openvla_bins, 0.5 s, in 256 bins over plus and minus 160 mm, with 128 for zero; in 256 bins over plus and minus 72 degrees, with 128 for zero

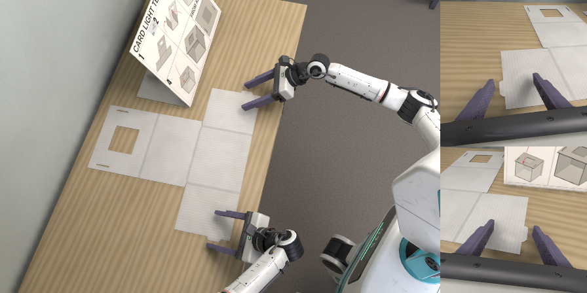R 91 -168 1383, -76 27 59, 12 -83 54, 84. L -12 240 1207, -70 -1 71, 25 -94 23, 84. Base. Camera 1223, -4 -40 -91

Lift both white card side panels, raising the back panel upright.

125 136 116 132 129 127 167 131 114 126 125 127 128 167 128 128 128
